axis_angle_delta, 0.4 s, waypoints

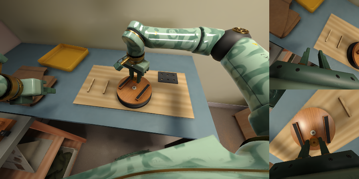R 478 -96 125, 1 0 -100, 76 65 0, 31. L 451 272 175, 49 -4 -87, -9 -100 0, 29. Camera 161 -16 501, 55 -13 -82, -23 -97 0

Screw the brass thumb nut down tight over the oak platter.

right position: -0.2 0.2 -2.1; rotation: 0.06 0.02 1.00 6.1; gripper: 2.8
left position: 0.0 0.0 0.0
